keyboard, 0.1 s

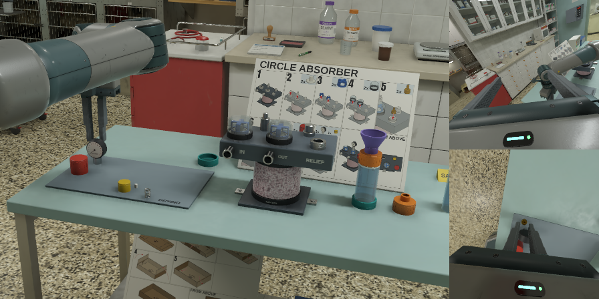R -322 507 1339, 0 100 0, 99 0 -15, 23. L -519 132 1316, 81 20 55, 53 17 -83, 128. Base. Camera 575, 1 37 93, 100 -3 0

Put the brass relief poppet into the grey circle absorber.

-
